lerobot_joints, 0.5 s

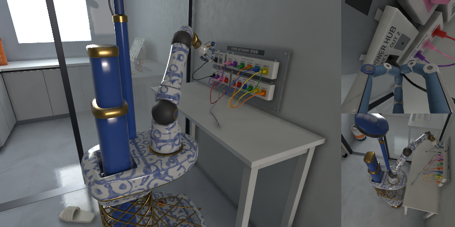R joints -40 31 21 64 -56 64 -110, 572 415 225, 76 0 -65, -65 -2 -76, 2, tips 0 -4 129, 10 6 132, -9 6 132. Torso joints 341. Base. Camera -255 -765 443, 37 84 -39, 91 -41 -1
{"j1.pos": -39.8, "j2.pos": 31.4, "j3.pos": 20.8, "j4.pos": 63.5, "j5.pos": -56.2, "j6.pos": 64.3, "j7.pos": -110.5, "grip.pos": 1, "thumb_x.pos": 0.0, "thumb_y.pos": -4.3, "thumb_z.pos": 128.7, "index_x.pos": 9.8, "index_y.pos": 6.1, "index_z.pos": 132.4, "middle_x.pos": -9.0, "middle_y.pos": 6.2, "middle_z.pos": 132.5, "t1.pos": 340.9, "forward.pos": 0.0, "left.pos": 0.0, "turn_left.pos": 0.0}

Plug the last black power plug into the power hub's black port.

{"j1.pos": -39.2, "j2.pos": 32.2, "j3.pos": 20.6, "j4.pos": 62.7, "j5.pos": -56.3, "j6.pos": 63.8, "j7.pos": -111.0, "grip.pos": 0, "thumb_x.pos": 0.0, "thumb_y.pos": -2.2, "thumb_z.pos": 127.7, "index_x.pos": -2.4, "index_y.pos": -1.6, "index_z.pos": 123.9, "middle_x.pos": 3.3, "middle_y.pos": -1.8, "middle_z.pos": 123.9, "t1.pos": 340.8, "forward.pos": 0.2, "left.pos": 0.0, "turn_left.pos": 0.0}
